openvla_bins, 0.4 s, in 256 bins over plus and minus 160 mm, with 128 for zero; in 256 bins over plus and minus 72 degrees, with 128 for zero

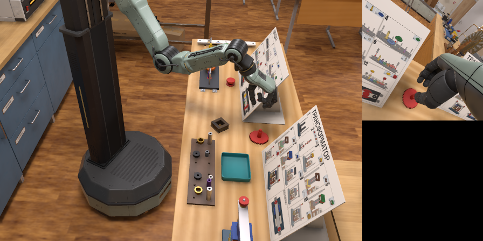R 320 -75 1432, -3 74 67, 97 17 -16, 25, tips 19 35 148, 31 78 150, 8 79 150, -14 48 79. Base. Camera 1053, 2 -75 -66

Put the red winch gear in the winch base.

137 187 141 128 128 128 55 128 128 128 128 128 128 128 128 128 128 128 128 128 128 128
